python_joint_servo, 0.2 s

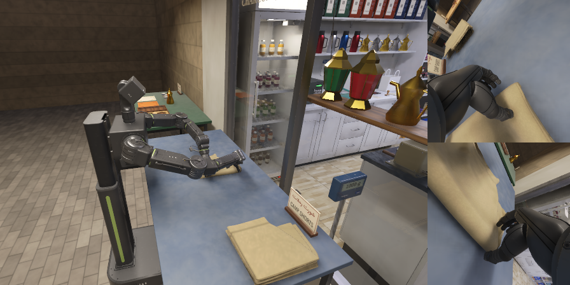R joints 69 15 -71 45 108 -52 -87, 670 -23 40, 34 16 -93, -5 99 15, 57, tips 12 5 104, 18 74 105, 3 75 105, -11 75 102, -23 77 91. L joints 80 26 -96 100 84 -53 -16, 457 -26 41, 5 14 -99, -3 99 14, 57, tips 12 -5 105, 18 -74 105, 3 -74 105, -11 -75 102, -23 -73 92. Torso joints 674. Base. Camera 197 -1225 835, 23 87 -43, 97 -25 0
right.servo_j([1.207, 0.256, -1.246, 0.791, 1.879, -0.913, -1.510])
right.gripper.move(0.057)
right.move_thumb(0.012, 0.005, 0.104)
right.move_index(0.018, 0.074, 0.105)
right.move_middle(0.003, 0.075, 0.105)
right.move_ring(-0.011, 0.075, 0.102)
right.move_little(-0.023, 0.077, 0.091)
left.servo_j([1.395, 0.446, -1.675, 1.739, 1.466, -0.919, -0.279])
left.gripper.move(0.057)
left.move_thumb(0.012, -0.005, 0.105)
left.move_index(0.018, -0.074, 0.105)
left.move_middle(0.003, -0.074, 0.105)
left.move_ring(-0.011, -0.075, 0.102)
left.move_little(-0.023, -0.073, 0.092)
torso.move(0.674)
base.move(0.000, 0.000, 0.000)

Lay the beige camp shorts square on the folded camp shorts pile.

right.servo_j([1.181, 0.235, -1.236, 0.753, 1.880, -0.902, -1.550])
right.gripper.move(0.058)
right.move_thumb(0.012, 0.004, 0.104)
right.move_ring(-0.011, 0.074, 0.102)
right.move_little(-0.023, 0.076, 0.091)
left.servo_j([1.368, 0.444, -1.687, 1.727, 1.442, -0.897, -0.287])
left.move_little(-0.023, -0.076, 0.091)
